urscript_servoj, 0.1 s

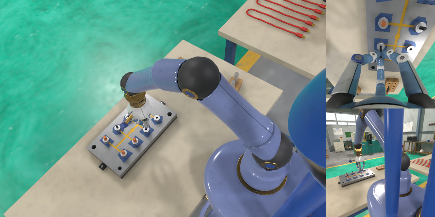R joints -25 32 -18 105 13 44 25, 509 89 957, 1 -1 -100, 91 -41 1, 2, tips 0 -8 146, 8 5 146, -9 5 147. Torso joints 587. Base. Camera -5 428 1965, 41 -36 -84, -76 -64 -10
servoj([-0.4428, 0.5639, -0.3122, 1.8316, 0.2263, 0.7741, 0.4419])
rq_move(251)
set_thumb([0.000, -0.008, 0.146])
set_index([0.008, 0.005, 0.146])
set_middle([-0.009, 0.005, 0.147])
set_torso([0.587])
set_base([0.000, 0.000, 0.0000])

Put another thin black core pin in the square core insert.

servoj([-0.4372, 0.5788, -0.3070, 1.8290, 0.2319, 0.7674, 0.4369])
rq_move(255)
set_thumb([0.000, 0.004, 0.139])
set_index([-0.008, -0.004, 0.136])
set_middle([0.009, -0.003, 0.136])
